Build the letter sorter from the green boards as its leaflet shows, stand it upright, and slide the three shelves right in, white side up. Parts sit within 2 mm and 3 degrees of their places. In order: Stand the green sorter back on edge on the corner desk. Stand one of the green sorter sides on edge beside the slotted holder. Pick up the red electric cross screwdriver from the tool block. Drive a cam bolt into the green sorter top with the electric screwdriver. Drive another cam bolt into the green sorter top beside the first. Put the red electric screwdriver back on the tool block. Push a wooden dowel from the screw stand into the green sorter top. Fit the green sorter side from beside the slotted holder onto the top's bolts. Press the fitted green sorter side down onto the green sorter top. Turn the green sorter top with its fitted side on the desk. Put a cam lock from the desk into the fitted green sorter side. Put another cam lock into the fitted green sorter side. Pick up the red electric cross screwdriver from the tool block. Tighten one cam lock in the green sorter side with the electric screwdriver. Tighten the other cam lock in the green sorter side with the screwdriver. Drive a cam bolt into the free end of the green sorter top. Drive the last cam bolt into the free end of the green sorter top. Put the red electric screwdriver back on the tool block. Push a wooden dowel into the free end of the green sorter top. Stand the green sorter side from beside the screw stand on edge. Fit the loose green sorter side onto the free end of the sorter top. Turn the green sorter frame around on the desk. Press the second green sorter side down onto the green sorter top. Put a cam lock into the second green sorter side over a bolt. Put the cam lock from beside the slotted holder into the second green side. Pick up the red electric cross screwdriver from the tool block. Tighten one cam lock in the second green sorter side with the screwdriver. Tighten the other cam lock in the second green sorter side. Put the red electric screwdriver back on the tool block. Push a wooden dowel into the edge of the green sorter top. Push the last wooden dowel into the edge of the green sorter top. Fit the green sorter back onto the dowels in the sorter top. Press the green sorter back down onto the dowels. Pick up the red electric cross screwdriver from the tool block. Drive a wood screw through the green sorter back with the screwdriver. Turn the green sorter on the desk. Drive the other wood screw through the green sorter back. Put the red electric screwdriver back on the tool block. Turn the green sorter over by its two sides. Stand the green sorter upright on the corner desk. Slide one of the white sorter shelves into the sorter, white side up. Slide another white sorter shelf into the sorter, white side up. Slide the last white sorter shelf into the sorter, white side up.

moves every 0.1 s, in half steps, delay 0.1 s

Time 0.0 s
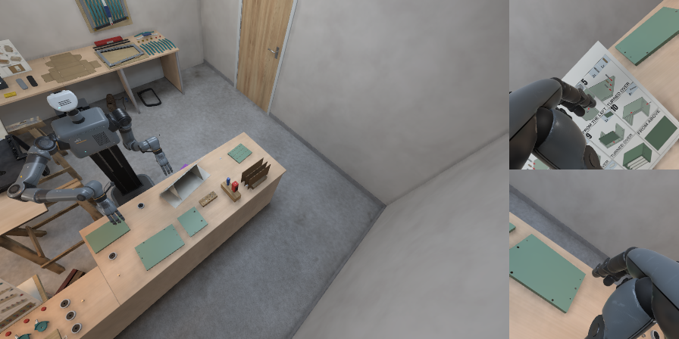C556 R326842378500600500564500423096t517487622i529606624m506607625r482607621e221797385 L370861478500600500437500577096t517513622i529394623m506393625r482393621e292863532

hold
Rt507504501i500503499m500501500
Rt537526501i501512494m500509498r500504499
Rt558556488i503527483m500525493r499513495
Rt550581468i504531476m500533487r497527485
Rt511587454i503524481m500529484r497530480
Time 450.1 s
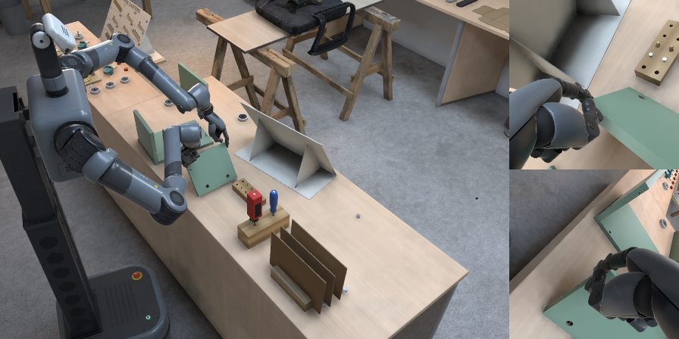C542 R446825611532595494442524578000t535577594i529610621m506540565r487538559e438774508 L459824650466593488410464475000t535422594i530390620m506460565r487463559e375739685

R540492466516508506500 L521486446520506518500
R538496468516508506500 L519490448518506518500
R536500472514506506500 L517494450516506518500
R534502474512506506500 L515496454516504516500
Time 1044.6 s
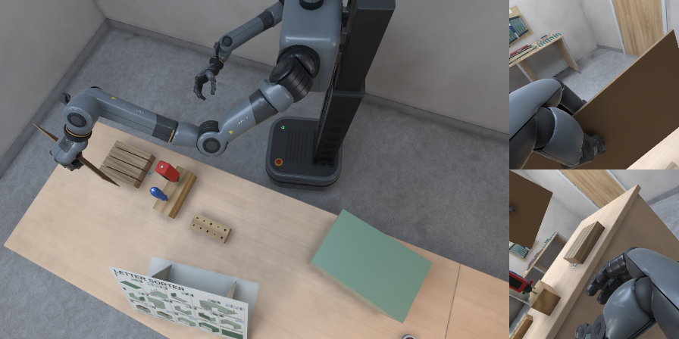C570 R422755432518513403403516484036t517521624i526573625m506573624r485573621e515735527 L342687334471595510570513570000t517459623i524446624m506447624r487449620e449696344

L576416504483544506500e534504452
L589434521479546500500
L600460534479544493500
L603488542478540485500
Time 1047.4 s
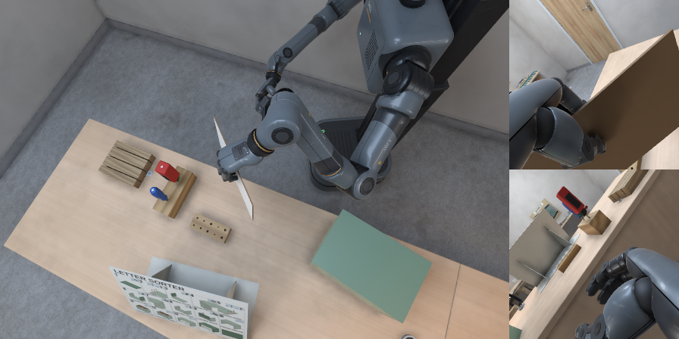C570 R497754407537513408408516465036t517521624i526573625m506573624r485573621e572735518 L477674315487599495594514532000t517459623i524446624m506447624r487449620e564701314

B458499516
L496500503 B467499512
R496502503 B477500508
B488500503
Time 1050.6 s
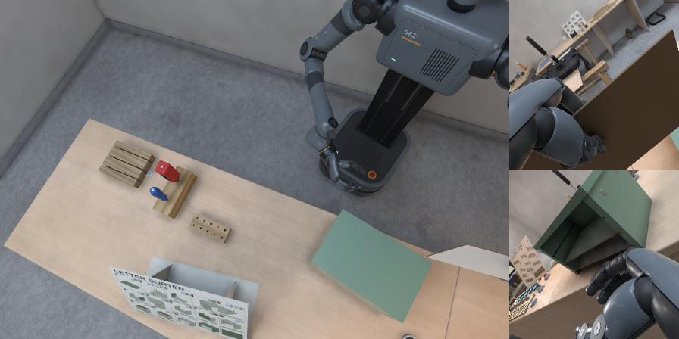C570 R570755331593513467465516408036t517521624i526573625m506573624r485573621e535734460 L625674255495599487538514591000t517459623i524446624m506447624r487449620e681701317

R497492496492494514500 L496486463487480507500
R497486494486492524500 L490478440478468511500
R498484492484490532500 L483472424472458514500
R498480492481488538500 L473468425464452514500
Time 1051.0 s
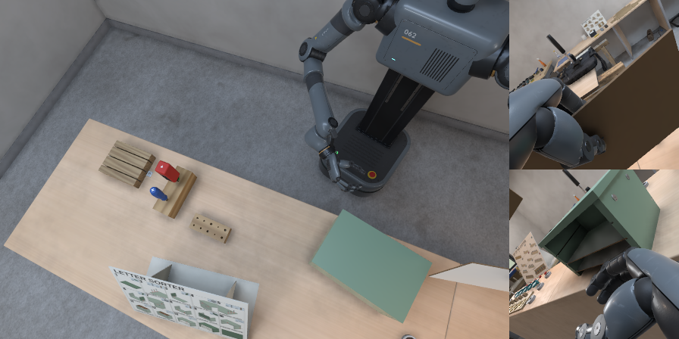C570 R570753330592524469468504405036t517521624i526573625m506573624r485573621e532733458 L624671245492596474519527594000t517459623i524446624m506447624r487449620e679699315

R496478491479486541500 L464468434459452511500
R496478491476486542500 L452472455454456504500
R496476491476486542500 L443478479450458499500
R498476492478488543500 L444494519445468492500
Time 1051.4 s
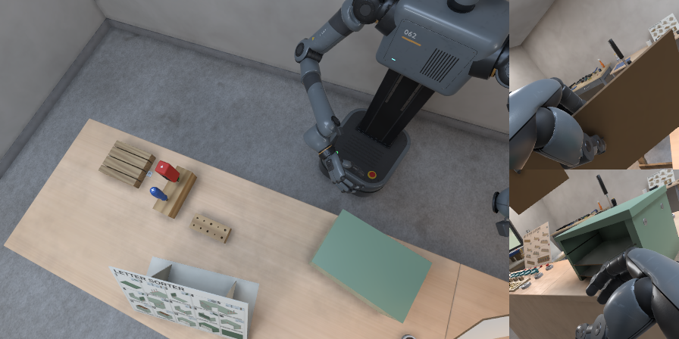C570 R569749329586544473478482404036t517521624i526573625m506573624r485573621e529731455 L617665232499586449489551585000t517459623i524446624m506447624r487449620e673697313

R499478493478488543500 L451510555443476486500
R501478494476486542500 L475534585447488484500
R500476491476486542500 L502552602453500481500e574536532
R500478491478486543500 L524566603462508481500e598526542
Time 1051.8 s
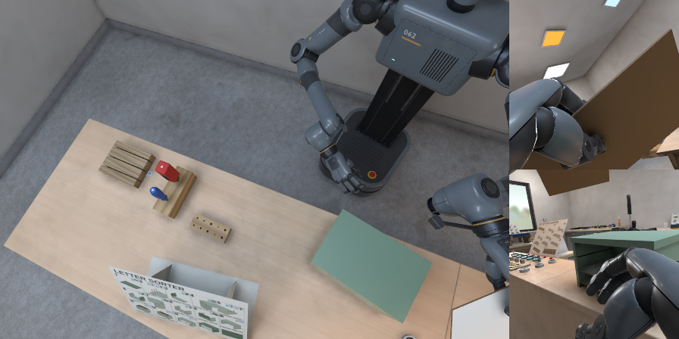C570 R568745326568566470500459409036t517521624i526573625m506573624r485573621e524727451 L608667243518554418483584552000t517459623i524446624m506447624r487449620e677703317

R501480494478486543500 L538570599469512482500e602516548
R501480494479486541500 L545574594474514485500e608502554
R499480493478486543500 L550578590477514487500e606488557
R499480493476486542500 L553578585479516488500e597474559
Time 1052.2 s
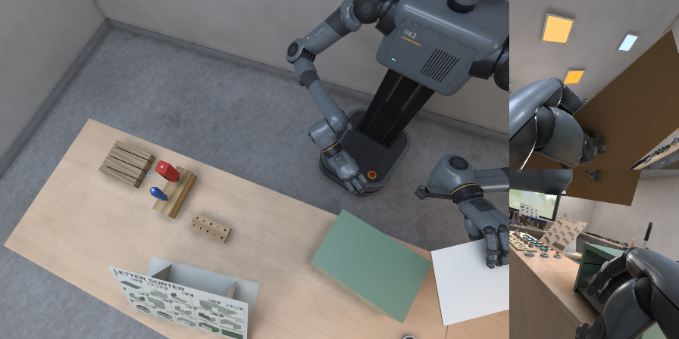C570 R567741325551579465521449417036t517521624i526573625m506573624r485573621e521724449 L615680262516534407496594534000t517459623i524446624m506447624r487449620e694705325

R499480493476486542500 L555582582481516489500e588462556
R501480494478488543500 L553584578483518490500e572454547
R501482494479488541500 L550586574483520490500e557456541
R499482493477486540500 L544592573483524493500e541470537
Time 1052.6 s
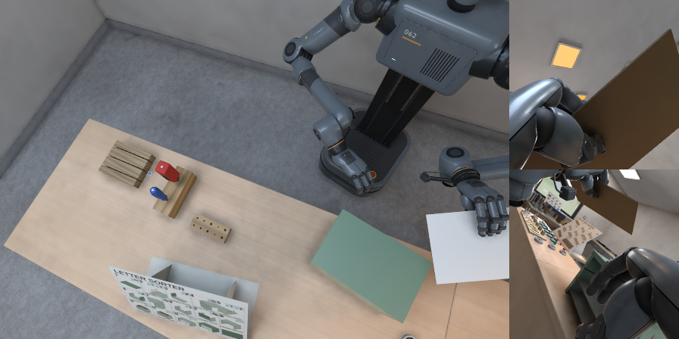C570 R567737323528584454547447430036t517521624i526573625m506573624r485573621e518721446 L626697280505518402508598519000t517459623i524446624m506447624r487449620e713697337

R498484495476486542500 L536596571486526497500e526490531
R498484495478486543500 L519602568488528498500e511518525
R499484493478486543500 L499602564488530500500e498542520
R499484493476486542500 L470594554491532504500
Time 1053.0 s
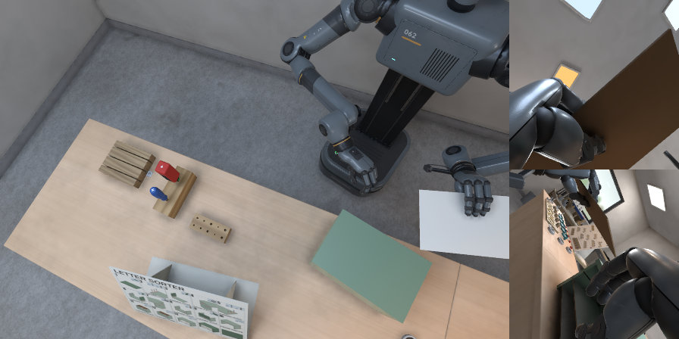C570 R566733321506581441570454445036t517521624i526573625m506573624r485573621e515718444 L632718295486507401514599505000t517459623i524446624m506447624r487449620e720695344

R498486495476486542500 L440586545493534505500
R497484494478488543500 L417574534495532509500
R497486494479488541500 L404562524499528511500
R498488495479488537500 L401550517501524510500
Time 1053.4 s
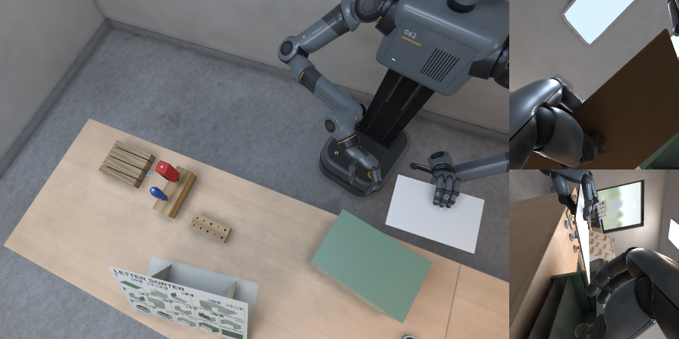C570 R564729319487566426589475461036t517521624i526573625m506573624r485573621e513714442 L617738306460498408508600495000t517459623i524446624m506448624r487449620e709715346

R498490495482490531500 L408538512502520508500
R499492497489492524500 L431524509502514505500
R498494499491494516500 L456516505503510504500
L480508503501506503500
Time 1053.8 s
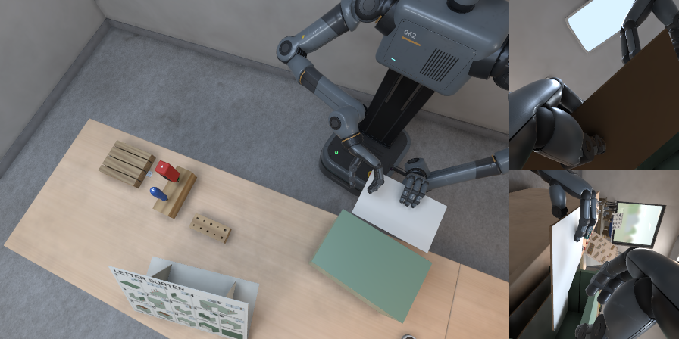C570 R564726317479553418595490470036t517521624i526573625m506573624r485573621e512712442 L599746309448496414502600494000t517459623i524446624m506448624r487449620e697725345

R502500501499500502500
L500498500
hold
hold
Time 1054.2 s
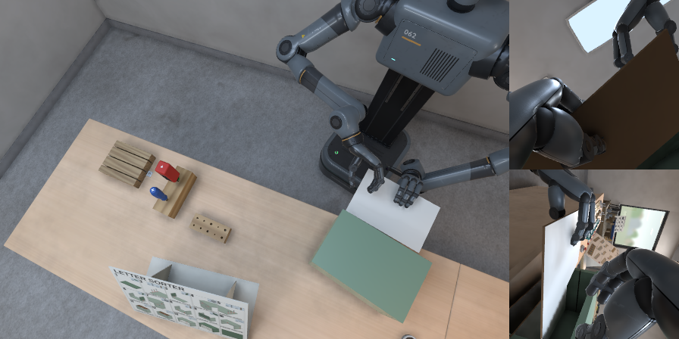C570 R564726317479552417595492471036t517521624i526573625m506573624r485573621e512713442 L597746309447495415500600494000t517459623i524446624m506448624r487449620e697725345

L500500500
L499500497498502499500i498527484r500505498
L499502493497504498500
L501502489495504497500
L501502489493504496500
